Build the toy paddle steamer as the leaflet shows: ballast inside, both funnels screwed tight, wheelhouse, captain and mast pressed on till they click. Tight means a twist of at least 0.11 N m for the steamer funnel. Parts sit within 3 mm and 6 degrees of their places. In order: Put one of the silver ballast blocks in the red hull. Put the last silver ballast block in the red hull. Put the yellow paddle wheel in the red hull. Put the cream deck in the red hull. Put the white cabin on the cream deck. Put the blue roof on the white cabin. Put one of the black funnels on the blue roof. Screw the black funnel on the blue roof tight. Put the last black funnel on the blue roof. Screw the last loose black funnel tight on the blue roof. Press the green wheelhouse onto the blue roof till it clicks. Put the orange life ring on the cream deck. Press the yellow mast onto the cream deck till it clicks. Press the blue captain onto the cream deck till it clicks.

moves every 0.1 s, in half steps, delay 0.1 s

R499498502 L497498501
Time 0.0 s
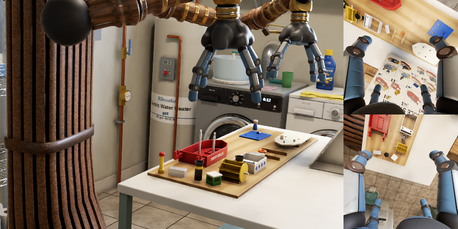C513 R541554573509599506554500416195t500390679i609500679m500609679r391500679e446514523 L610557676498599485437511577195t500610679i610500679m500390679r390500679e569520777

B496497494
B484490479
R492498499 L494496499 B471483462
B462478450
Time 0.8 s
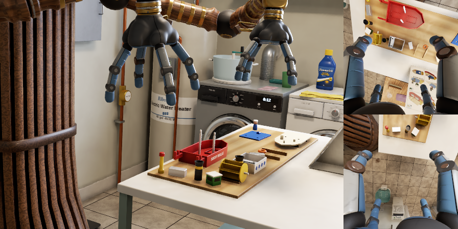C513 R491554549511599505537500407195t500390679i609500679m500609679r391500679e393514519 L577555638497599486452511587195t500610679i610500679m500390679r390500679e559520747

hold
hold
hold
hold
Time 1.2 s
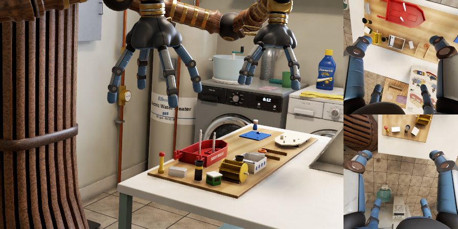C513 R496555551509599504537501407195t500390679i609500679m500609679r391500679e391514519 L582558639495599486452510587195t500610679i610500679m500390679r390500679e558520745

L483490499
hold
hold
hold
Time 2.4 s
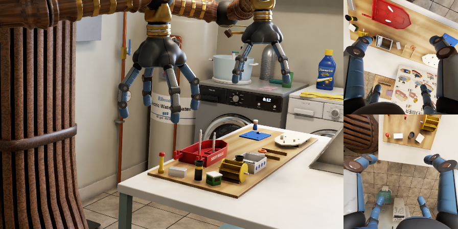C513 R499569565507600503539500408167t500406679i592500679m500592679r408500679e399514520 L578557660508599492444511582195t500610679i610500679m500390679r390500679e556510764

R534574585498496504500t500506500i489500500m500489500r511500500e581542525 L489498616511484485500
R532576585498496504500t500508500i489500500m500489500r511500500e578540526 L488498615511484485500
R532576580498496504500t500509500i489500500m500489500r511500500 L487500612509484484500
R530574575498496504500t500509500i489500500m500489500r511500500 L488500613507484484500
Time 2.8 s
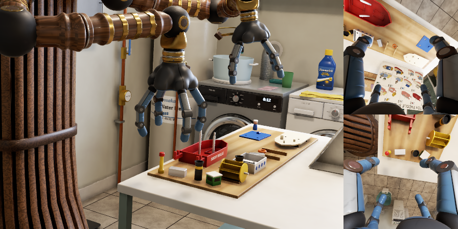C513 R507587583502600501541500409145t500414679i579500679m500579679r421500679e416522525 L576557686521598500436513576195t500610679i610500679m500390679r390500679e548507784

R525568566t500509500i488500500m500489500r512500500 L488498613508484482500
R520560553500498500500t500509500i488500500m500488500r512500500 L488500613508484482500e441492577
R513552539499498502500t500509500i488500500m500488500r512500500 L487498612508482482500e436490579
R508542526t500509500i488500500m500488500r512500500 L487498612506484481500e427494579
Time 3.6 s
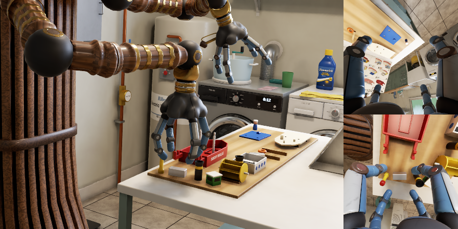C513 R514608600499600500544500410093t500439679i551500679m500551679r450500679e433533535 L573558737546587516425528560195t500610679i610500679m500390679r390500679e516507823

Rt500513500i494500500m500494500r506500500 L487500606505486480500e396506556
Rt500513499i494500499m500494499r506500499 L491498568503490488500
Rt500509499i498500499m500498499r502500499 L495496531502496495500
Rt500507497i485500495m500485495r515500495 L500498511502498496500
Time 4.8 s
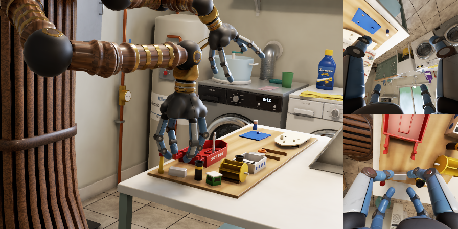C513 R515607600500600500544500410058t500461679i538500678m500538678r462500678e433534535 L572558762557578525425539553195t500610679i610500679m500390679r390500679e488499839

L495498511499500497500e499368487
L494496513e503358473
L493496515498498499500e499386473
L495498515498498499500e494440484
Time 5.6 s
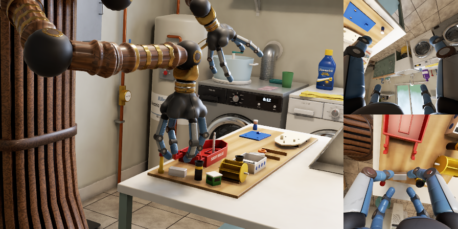C513 R514607600500600500544500410058t500461679i538500678m500538678r462500678e433534535 L571558768559576526425541551195t500610679i610500679m500390679r390500679e485460833

L494498539499496493500e490418463
L495496526500498496500e495454476
Le500484489
hold
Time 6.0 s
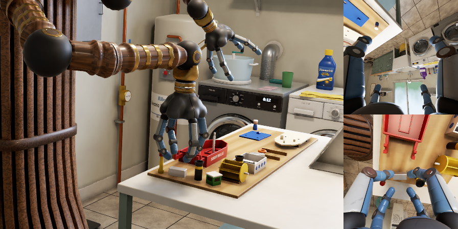C513 R514607600500600500544500410058t500461679i538500678m500538678r462500678e433533535 L571558775562573527426545549195t500610679i610500679m500390679r390500679e482444827

hold
hold
hold
hold
R496498498
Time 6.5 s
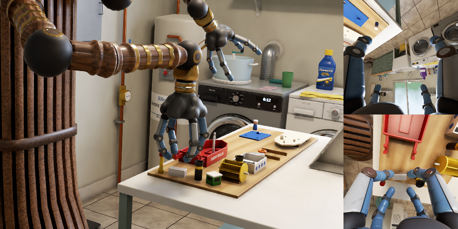C513 R514607600500600500544500410058t500461679i538500678m500538678r462500678e433534535 L571558776562573527425545549195t500610679i610500679m500390679r390500679e482444827

R493498497
hold
hold
hold
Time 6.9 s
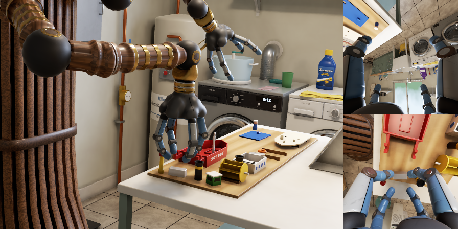C513 R514607599500600500544500410058t500461679i538500678m500538678r462500678e432534534 L571558776562573527425545549195t500610679i610500679m500390679r390500679e482444827

R493514497
R492530494499498497500
R494538493
R495540498500500500500
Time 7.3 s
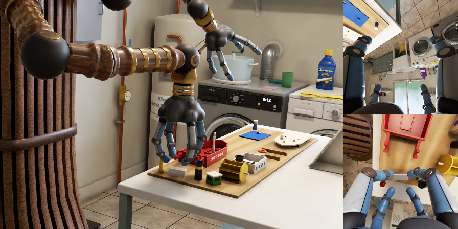C513 R513611599500600500544500410058t500461679i538500678m500538678r462500678e431535534 L571558776562573527425545549195t500610679i610500679m500390679r390500679e482444827

R496534500
R498522499
R498510499
hold
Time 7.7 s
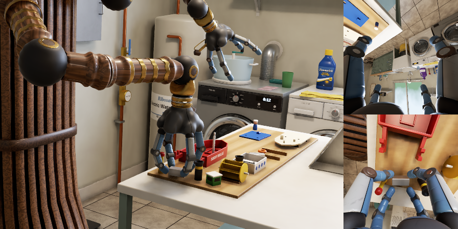C513 R513618598500600500544500410058t500461679i538500678m500538678r462500678e430539536 L571558776562573527425545549195t500610679i610500679m500390679r390500679e482444827

hold
Rt500503500i498500500m500498500r502500500
R498498499500502500500t500505500i496500500m500496500r504500500
Rt500505500
R497498501500500500500t500505500i496500500m500496500r504500500
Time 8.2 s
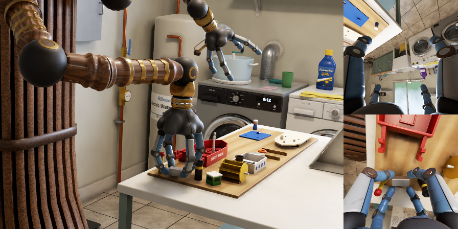C513 R513618598500600500544500410054t500464679i537500678m500537678r463500678e430540536 L571558776562573527425545549195t500610679i610500679m500390679r390500679e482444827

Rt500505500i496500500m500496500r504500500
Rt500505500i496500500m500496500r504500500
Rt500505500i496500500m500496500r504500500
Rt500505500i496500500m500496500r504500500
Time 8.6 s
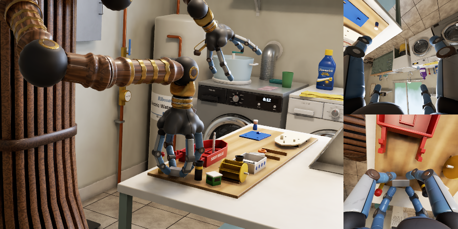C513 R513618599500600500544500410043t500470679i532500678m500532678r468500679e430540536 L571558776562573527425545549195t500610679i610500679m500390679r390500679e482444827

Rt500505500i496500500m500496500r504500500
Rt500499500i496500500m500496500r499500500
Rt500502499i499500499m500499499r502500499
Rt500506497i494500497m500494497r507499497
Rt500511495i490501494m501489494r514499494
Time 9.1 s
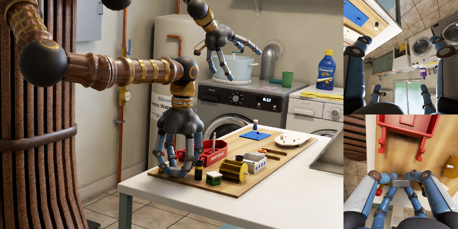C513 R513618599500600500544500410037t500472679i528499679m500529679r469501679e430540536 L571558776562573527425545549195t500610679i610500679m500390679r390500679e482444827

Rt500511495i487501494m501486494r516499493
hold
Ri490503496r513495494
R496496498i492505497m504490496r513493494
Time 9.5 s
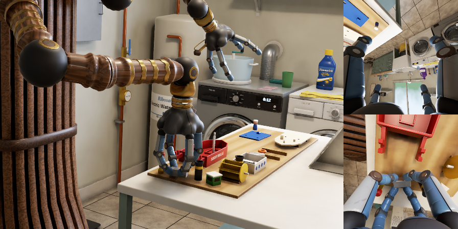C513 R513618599500600500544500410029t500477678i524497676m498525677r473504678e430540536 L571558776562573527425545549195t500610679i610500679m500390679r390500679e482444827

R496480498i492506497m504490495e504484495
R498458499e508474493
R498436499i492507496r513492494e509468491
R498420504500496500500e513462491
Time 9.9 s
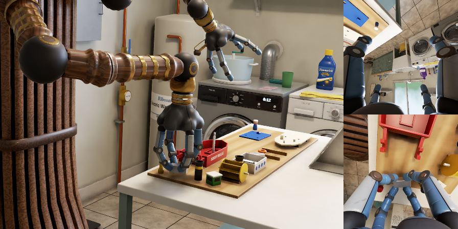C513 R513614598500600500544500410029t500476678i524497677m498525677r473503678e431537535 L571558776562573527425545549195t500610679i610500679m500390679r390500679e482444827

R506414520499476497500e527452494
R518418543500456496500i492508496m506491495r513491494
R527438562500436496500
R529462577498422495500r513490494e570462529
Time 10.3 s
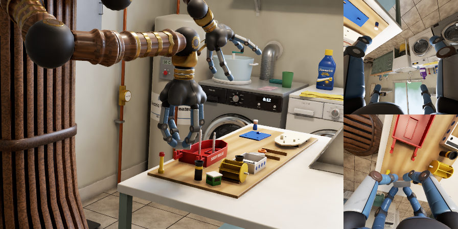C513 R515596603502600500559498419029t500476678i524498677m497525677r473503678e436527534 L571558776562573527425545549195t500610679i610500679m500390679r390500679e482444827

R532476580496418494500e574464536
R532482580496418494500e569470538
R530490575496424494500t499508496i493509497m507490496e564478542
R525496566494430493500e555478538
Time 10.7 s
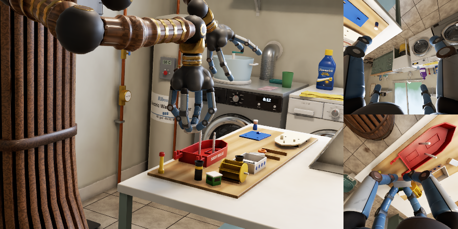C513 R523590621506600500595494468029t500476678i524498677m497525677r473503678e452519541 L571558776562573527425545549195t500610679i610500679m500390679r390500679e482444827

R520502557496440494500
R517506545497452497500
R512516532497466497500t499508496i492509496m508490495r513490493
R506520520499480497500
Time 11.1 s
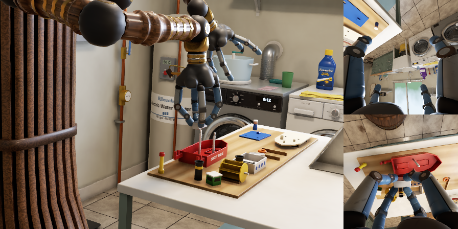C513 R529591634510600500598490515030t500476678i524498677m497525677r473503678e462516549 L571558776562573527425545549195t500610679i610500679m500390679r390500679e482443826

R500512509501490498500
hold
Rt499508496m509490495
hold
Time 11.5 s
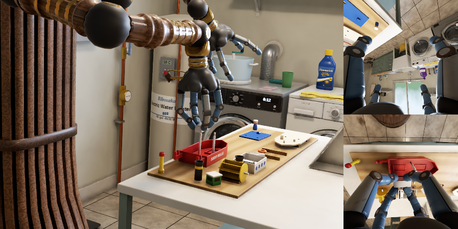C513 R530594637511599500596489525029t500476678i524498677m497525677r473503678e464517551 L571558776562573527425545549195t500610679i610500679m500390679r390500679e482443826

hold
R499518497498504499500t499508496m510490495
R498538495t499508496e500516504
R497552497500502500500t499508496e499524506
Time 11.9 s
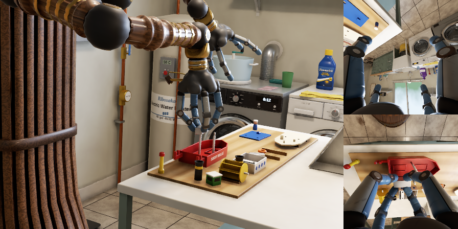C513 R530597636511599499597489523029t500476678i524498677m498525677r473503678e464518551 L571558776562573527425545549195t500610679i610500679m500390679r390500679e482443827

R496560498t499508496e497532507
R496558500t499508496e498534510
R496546500t498508496i492510496e499526508
R496534500t498508496
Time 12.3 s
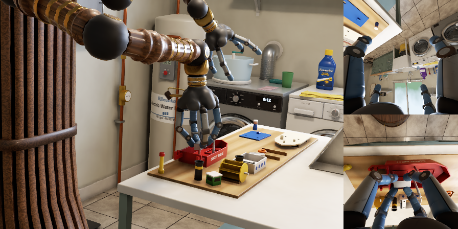C513 R530609636511599499597490523030t500476678i524498677m498525677r473503678e463524552 L571558776562573527425545549195t500610679i610500679m500390679r390500679e482443827

R498522499t498508496
R496512498t498508496
Rt498508496
Rt498508496
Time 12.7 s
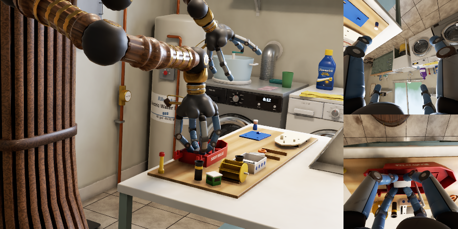C513 R530614636511599499597490523030t500476678i524498677m498525677r473503678e462528553 L571558776562573527425545549195t500610679i610500679m500390679r390500679e482443827

Rt498508496
Rt498508496
Rt498508496
Rt498508496
Rt498508496
Rt498508496
R498500499501502498500t498508496
R498502499t498508496
R496504498t498508496
R496504498t498508496
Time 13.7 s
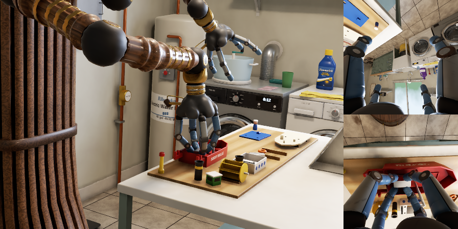C513 R530614636512599499597489522030t500476678i524498677m498525677r473503678e462528553 L571558776562573527425545549195t500610679i610500679m500390679r390500679e482443827

Rt498508496
R496500498t498508496
R494498499t498508496
R492498499t498508496
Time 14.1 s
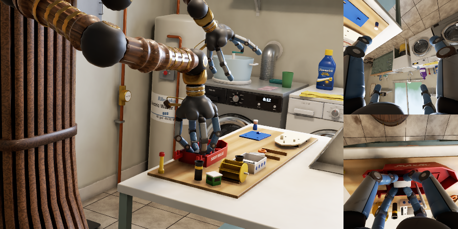C513 R530615636512599499597489522030t500476678i524498677m498525677r473503678e462529553 L571558776562573527425545549195t500610679i610500679m500390679r390500679e482443827

R495500498499502502500t498508496
R498500499500502504500t498508496
R500502500501500507500t498508496
R503502499500500509500t498508496
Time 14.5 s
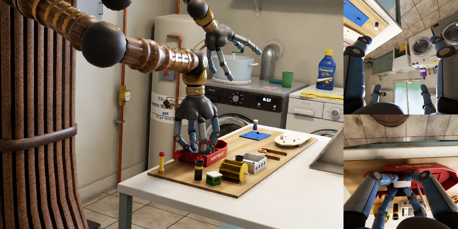C513 R529616636510599499597490521030t500476678i524498677m498525677r473503678e462529553 L571558776562573527425545549195t500610679i610500679m500390679r390500679e482443827

R503502499500500511500t498508496r512489494
R503500499501500512500t498508496
R503500499501500507500t498508496
Rt498508496
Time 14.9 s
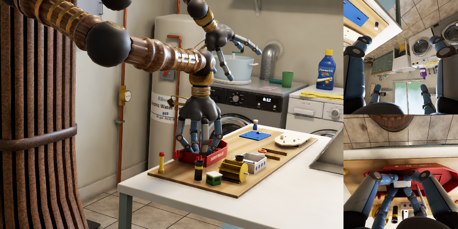C513 R530616636502600500598498521030t500476678i524498677m498525677r473503678e464529555 L571558776562573527425545549195t500610679i610500679m500390679r390500679e482443827

Rt498508496
Rt498508496
R498498499500500500500t498508496
Rt498508496
Rt498508496
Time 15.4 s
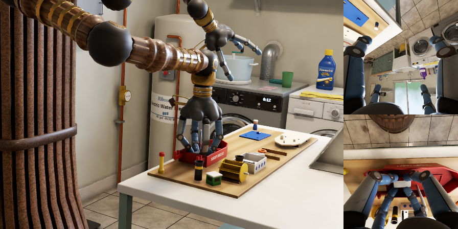C513 R530616636501600499598500521030t500476678i524498677m498525677r473503678e465528556 L571558776562573527425545549195t500610679i610500679m500390679r390500679e482443827

Rt498508496
Rt499507496i493507496m507491495r511493495
R496500498t499503498i497503498m504496498r504496498
Rt500499500i501500500m500501500r499500500
R496500498t500499500
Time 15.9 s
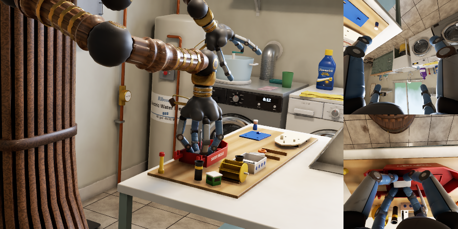C513 R530616636501600499598499521030t500476678i525497677m498526677r472503678e465528556 L571558776562573527425545549195t500610679i610500679m500390679r390500679e482443827

Rt500498500i502501500m500502500r498499500
Rt500498500i503501500m501502500r497499500
Rt500495500i505501500m501505500r494498500
Rt500488500i511502501m502511501r488497501
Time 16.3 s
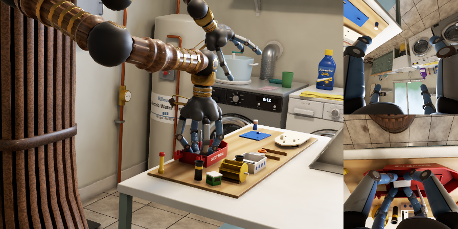C513 R530616636501600499598499521036t500473678i527497677m497528677r471504677e465528556 L571558776562573527425545549195t500610679i610500679m500390679r390500679e482443827

Rr486496501
Rt500493501i507502502m502506501r486496502
Ri505501502r489496502
R496498498i504501502r491497502
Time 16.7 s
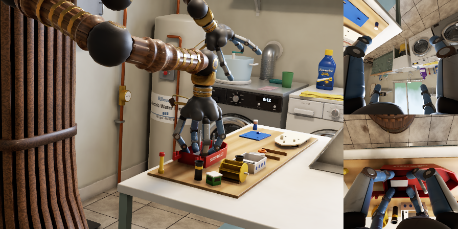C513 R530616636501600499598499521056t500462679i536500678m499538678r460500678e465528556 L571558776562573527425545549195t500610679i610500679m500390679r390500679e482443827

Ri504500501
R496496498
Ri503500501r496499502
R497496501
